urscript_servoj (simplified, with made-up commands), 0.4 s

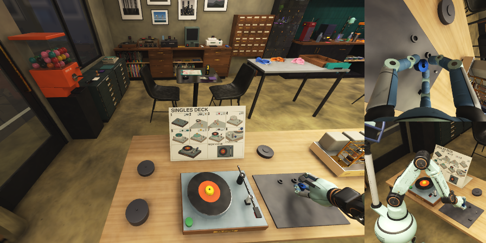R joints 55 26 129 109 38 -88, 362 -337 75, 68 -10 -72, 25 -90 35, 24, tips 0 -21 147, 13 8 145, -19 13 147. Torso joints 268. Base. Camera 59 205 681, 79 -5 -61, -6 -100 0
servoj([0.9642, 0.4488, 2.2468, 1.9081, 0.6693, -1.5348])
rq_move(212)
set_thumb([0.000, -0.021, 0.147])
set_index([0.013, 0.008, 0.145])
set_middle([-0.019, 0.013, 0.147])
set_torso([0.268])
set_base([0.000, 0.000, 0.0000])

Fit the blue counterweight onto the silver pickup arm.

servoj([0.7530, 0.3205, 2.1380, 1.1558, 0.3878, -0.6269])
rq_move(238)
set_thumb([0.000, -0.017, 0.145])
set_index([0.013, 0.007, 0.145])
set_middle([-0.013, 0.006, 0.144])
